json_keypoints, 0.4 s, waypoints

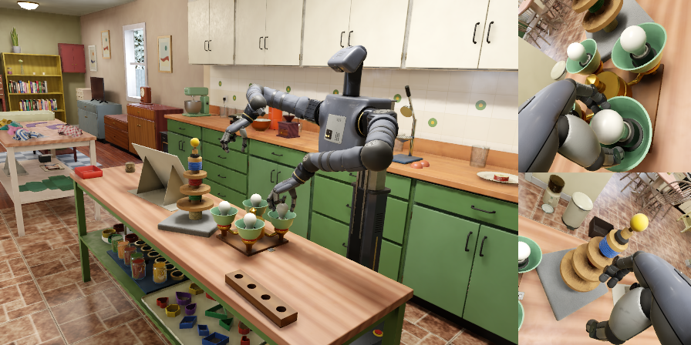R 497 -188 331, 0 0 -100, 99 -10 0, 55, tips 14 12 124, 24 82 125, 6 82 125, -10 40 66, -22 39 60. L 405 91 145, 0 1 -100, -82 57 1, 54, tips 16 -12 125, 24 -81 125, 6 -81 125, -10 -40 66, -21 -39 60. Base. Camera 1110 1330 663, -42 -87 -26, -90 43 3
{"right": {"points": [497.6, -188.0, 451.1, 460.2, -184.1, 331.1, 534.5, -191.9, 331.0], "thumb": [14.4, 11.9, 124.1], "index": [23.6, 81.7, 124.8], "middle": [6.3, 81.6, 125.0], "ring": [-9.8, 40.2, 66.0], "little": [-21.6, 38.8, 59.8]}, "left": {"points": [405.1, 90.4, 265.4, 374.3, 112.7, 145.6, 435.1, 70.2, 145.1], "thumb": [15.5, -11.7, 124.6], "index": [24.0, -80.8, 125.3], "middle": [6.1, -80.9, 125.2], "ring": [-9.7, -40.2, 65.7], "little": [-21.4, -39.0, 59.5]}, "base": [0.0, 0.0, 0.000]}

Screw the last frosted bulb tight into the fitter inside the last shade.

{"right": {"points": [497.7, -188.4, 450.7, 460.2, -184.5, 330.7, 534.8, -192.3, 330.6], "thumb": [14.1, 11.9, 124.1], "middle": [6.3, 81.4, 125.5], "ring": [-9.8, 40.3, 65.8], "little": [-21.4, 38.8, 59.8]}, "left": {"points": [405.9, 90.1, 267.7, 371.7, 79.9, 147.7, 440.3, 99.7, 147.7], "thumb": [14.5, -13.7, 124.6], "index": [24.0, -78.8, 125.3], "middle": [6.1, -78.9, 125.2], "ring": [-9.8, -40.2, 65.3], "little": [-20.8, -39.0, 58.8]}}
